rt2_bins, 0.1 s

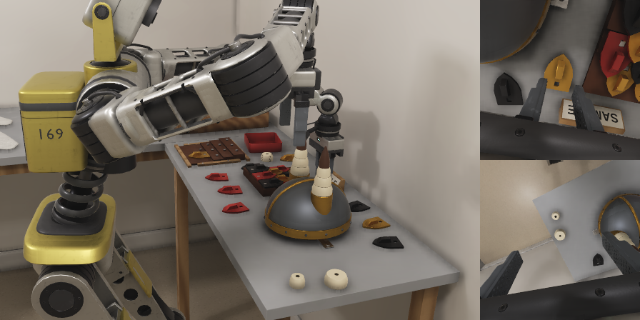R 379 -139 334, 0 0 -100, 0 100 0, 110. L 571 248 67, -1 0 -100, -20 98 0, 36. Base. Camera 146 -1084 651, 13 92 -37, 99 -13 2

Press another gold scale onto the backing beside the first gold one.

0 128 128 128 128 128 128 0 128 128 124 128 127 129 172 128 128 128
